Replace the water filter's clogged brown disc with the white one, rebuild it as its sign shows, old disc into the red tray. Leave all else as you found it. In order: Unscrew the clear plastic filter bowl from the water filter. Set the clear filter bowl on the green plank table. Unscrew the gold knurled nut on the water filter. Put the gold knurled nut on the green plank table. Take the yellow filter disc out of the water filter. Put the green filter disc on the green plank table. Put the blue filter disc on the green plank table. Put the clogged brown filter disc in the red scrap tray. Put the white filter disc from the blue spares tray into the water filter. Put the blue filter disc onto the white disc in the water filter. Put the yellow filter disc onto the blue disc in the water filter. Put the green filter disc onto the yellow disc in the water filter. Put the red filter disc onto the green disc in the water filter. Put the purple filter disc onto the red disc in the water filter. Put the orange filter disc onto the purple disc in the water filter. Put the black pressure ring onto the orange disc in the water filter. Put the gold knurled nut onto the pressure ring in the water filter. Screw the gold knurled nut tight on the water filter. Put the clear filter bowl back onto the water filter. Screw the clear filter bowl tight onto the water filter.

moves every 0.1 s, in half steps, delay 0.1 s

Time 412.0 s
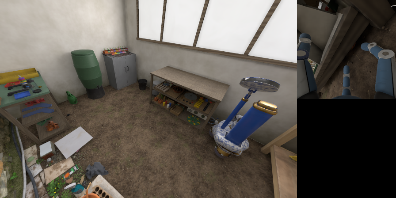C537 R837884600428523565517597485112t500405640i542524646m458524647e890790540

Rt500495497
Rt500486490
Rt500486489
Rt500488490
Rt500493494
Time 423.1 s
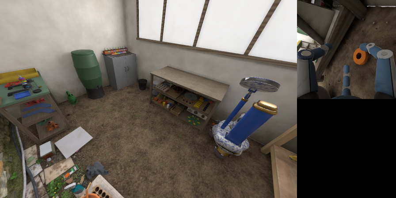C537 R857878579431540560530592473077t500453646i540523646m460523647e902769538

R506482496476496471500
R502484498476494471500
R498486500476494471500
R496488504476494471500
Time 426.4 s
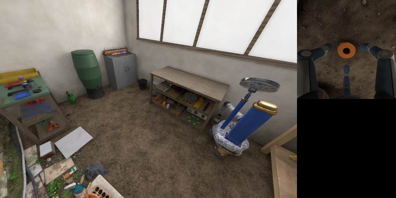C537 R854889581500600500589500454078t500453646i540523646m460523647e837748566

R500520500
R500512500
hold
hold
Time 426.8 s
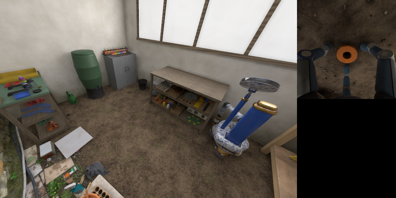C537 R854893581500600500589500454078t500453646i540523646m460523647e838751566

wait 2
Rt500503500i498499500m502498500
Rt500505500i496497500m504497500
Rt500505500
Rt500505500i496498500m504498500
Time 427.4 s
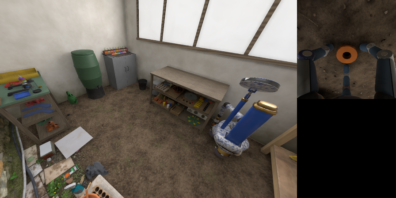C537 R854893581500600500589500453071t500457647i538522646m462521647e838751566

Rt500505500i496498500m505498500
Rt500505500i496498500m505498500
Rt500505500i496498500m505498500
Rt500505500i496498500m504497500
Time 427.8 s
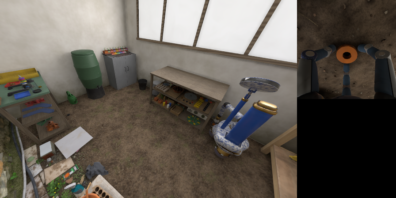C537 R854893581500600500589500453060t500462647i534519647m467519647e838751566

Rt500505500i496498500m504497500
Rt500505500i496498500m504497500
Rt500505500i496497500m505497500
Rt500505500i496497500m505498500
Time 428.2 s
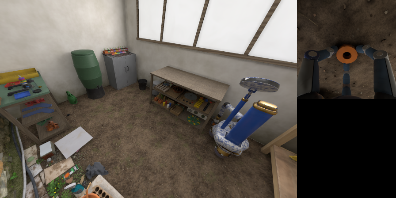C537 R854893581500600500589500454050t500468647i530518647m471516647e838751566

Rt500501500i499499500m501499500
Rt500508497i489494496m511494496
Rt500517493i479488490m521487490
Rt500523490i472484486m527484485
Rt500521491
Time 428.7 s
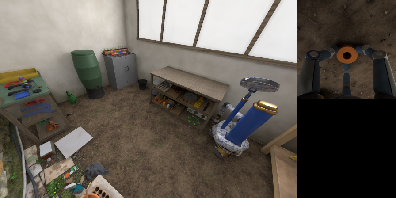C537 R854893581500600500589500454046t500470646i528517646m473515646e838751566

Rm526485487
hold
hold
R500488500
R500474500
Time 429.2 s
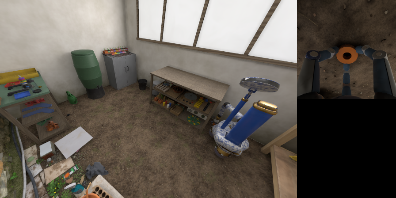C537 R854892581500600500589500453046t500470646i528517646m474515646e838750566

R504462498500498500500
R510454493500494500500
R515446489500490500500
R517440485500490500500
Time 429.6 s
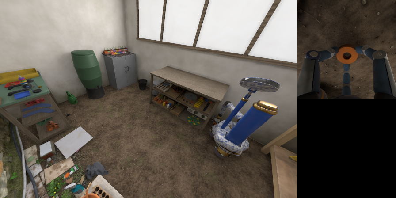C537 R855884580500600500590500456046t500470646i528517646m474515646e840740566

R521438483498488500500
R521440483498488500500
R519446485500490500500
R515454487500492500500
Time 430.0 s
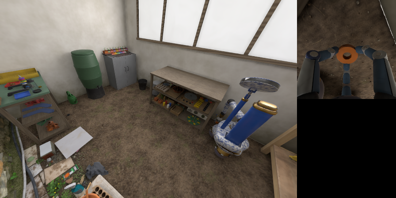C537 R859870577500600500593500464046t500470646i528517646m474515646e844727562

R508474494498494500500e488478493
R502492498e484496499
Re490504503
hold
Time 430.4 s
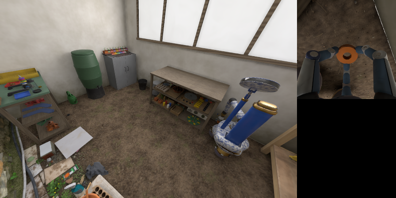C537 R861866576500600500595500467046t500470646i528517646m474515646e843724561

hold
R510476493500494500500
R521448483500486500500
R530424474500478500500
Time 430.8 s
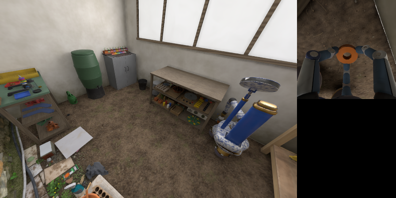C537 R862862575500600500596500470046t500470646i528517646m474515646e844719559

R534410470500474500500
R536404468498474500500
R538404468498472500500
R538404468498472500500
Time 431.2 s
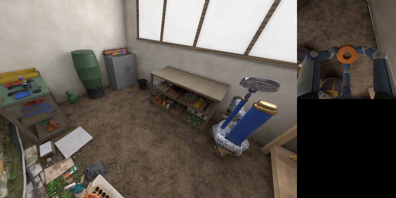C537 R870843568500600500599500489046t500470646i528517646m474515646e846702549

R538402466498472500500
R538402466498472500500e484438437
R538404468498472500500
R538404468498472500500
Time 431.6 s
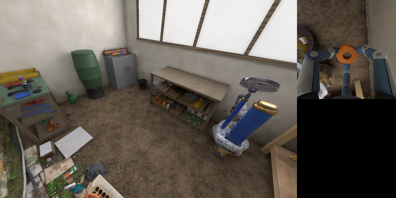C537 R878822561500600501599500511046t500470646i528517646m474515646e844687534

R538404468498472500500
R538404468498470498500
R538404468498470498500
R540402468498470500500
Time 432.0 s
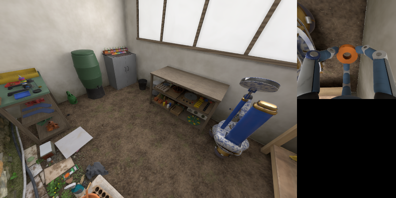C537 R886801555500600501595500532046t500470646i528517646m474515646e844676517

R538404468498470500500
R538402470498468498500
R538402470496466498500
R540400468496466500500
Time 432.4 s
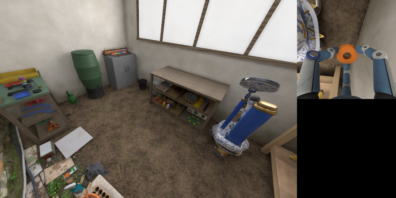C537 R894780548500600501584499554046t500470646i528517646m474515646e846671498

R540402468498466500500
R538402470498466500500
R538402470498466500500
R536402470498466500500
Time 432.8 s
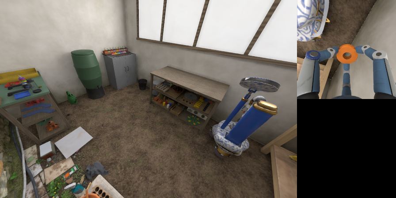C537 R902759541500600500568500574046t500470646i528517646m474515646e847669486

R538402468498466500500
R538402468498464500500
R538400470498464500500
R536400470500466500500
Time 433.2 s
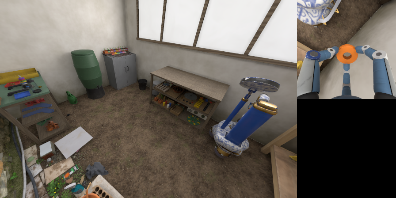C537 R910737534500600500546500589046t500470646i528517646m474515646e848669482

R534404470500466500500
R530418474498470500500
R523438483498478498500
R513466491498488498500
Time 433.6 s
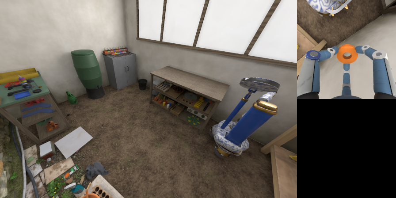C537 R918717528500600500523500597046t500470646i528517646m474515646e849669487

hold
hold
R500498500
hold
B496500500
